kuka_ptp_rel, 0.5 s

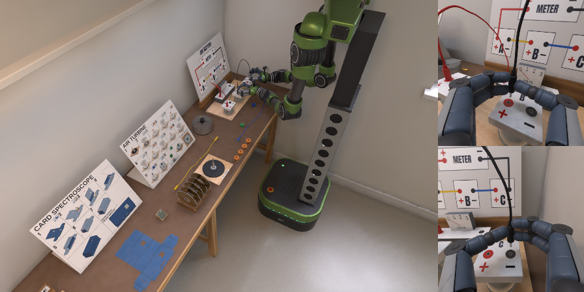R joints 21 -14 87 97 -62 -22, 547 -243 951, 100 0 0, 0 -100 6, 4, tips 0 -12 126, 12 9 130, -12 10 130. L joints -50 2 68 61 35 36, 547 -49 942, 94 34 -1, 34 -94 1, 6, tips 0 13 127, 12 -9 130, -12 -10 130. Torso joints 726. Base. Camera -161 1421 2138, 34 -59 -73, -87 -48 -2

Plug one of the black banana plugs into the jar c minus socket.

R: PTP_REL {A1 -0.34, A2 0.21, A3 -2.56, A4 1.71, A5 0.44, A6 -3.26}
R: GRIP(0.0)
L: PTP_REL {A1 0.17, A2 0.22, A3 -2.05, A4 -2.76, A5 0.35, A6 3.14}
L: GRIP(0.0)
